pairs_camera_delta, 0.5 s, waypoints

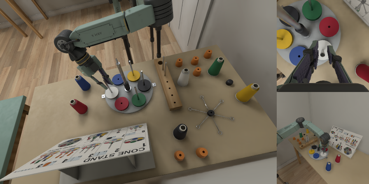R -159 -40 662, 46 62 63, -56 76 -34, 22. Base. Camera 646, -13 -48 -87

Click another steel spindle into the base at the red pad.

position x=+5 y=-64 z=-68 rotation rx=-2.4 ry=-8.7 rz=-15.5 | base forward=+0 left=+0 turn_left=+0.0
